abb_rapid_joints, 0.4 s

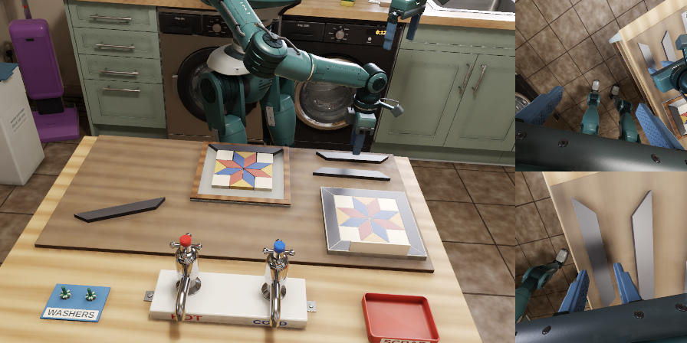R joints 68 17 -95 80 -109 76 22, 466 -48 862, 0 -1 -100, 69 -72 0, 38. L joints 98 42 -89 111 97 -94 69, 416 149 1110, 0 0 -100, 0 -100 0, 110. Torso joints 489. Base. Camera 981 -984 1546, -54 57 -61, 69 72 5
T_ROB_R: MoveAbsJ [68.2,17.2,-94.8,79.5,-109.0,76.3,21.6], vmax, fine, tool0;
T_ROB_R: g_MoveTo 38.2;
T_ROB_L: MoveAbsJ [97.6,41.9,-88.9,111.0,97.4,-93.7,69.3], vmax, fine, tool0;
T_ROB_L: g_MoveTo 110.0;
Set_torso [488.7];
Set_base [0.0,0.0,0.0];

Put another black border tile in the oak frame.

T_ROB_R: MoveAbsJ [68.3,10.7,-94.0,69.2,-108.0,75.6,17.6], vmax, fine, tool0;
T_ROB_R: g_MoveTo 38.8;
Set_base [-0.2,0.1,0.0];
